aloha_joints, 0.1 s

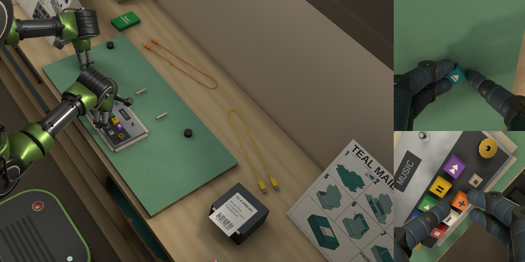R joints -23 -15 102 15 -50 157, 387 -65 73, -2 -1 -100, -75 -66 2, 19, tips 0 -18 146, 12 17 147, -12 18 147. L joints -12 1 80 -40 -87 -79, 457 211 37, 0 0 -100, 11 99 0, 14, tips 0 16 146, 12 -14 147, -12 -15 147. Torso joints 804. Base. Camera -7 -851 1215, 42 42 -80, 80 -60 10
[-0.216, 0.020, 1.394, -0.695, -1.521, -1.386, 0.11, 0.000, 0.016, 0.146, 0.012, -0.014, 0.147, -0.012, -0.015, 0.147, -0.409, -0.261, 1.776, 0.258, -0.876, 2.733, 0.15, 0.000, -0.018, 0.146, 0.012, 0.017, 0.147, -0.012, 0.018, 0.147, 0.804, 0.000, 0.000, 0.000]

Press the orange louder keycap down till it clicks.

[-0.215, 0.020, 1.391, -0.692, -1.518, -1.386, 0.00, 0.000, 0.008, 0.143, 0.012, -0.012, 0.145, -0.012, -0.010, 0.145, -0.405, -0.272, 1.818, 0.235, -0.943, 2.749, 0.15, 0.000, -0.018, 0.145, 0.012, 0.017, 0.147, -0.012, 0.018, 0.147, 0.804, 0.000, 0.000, 0.000]
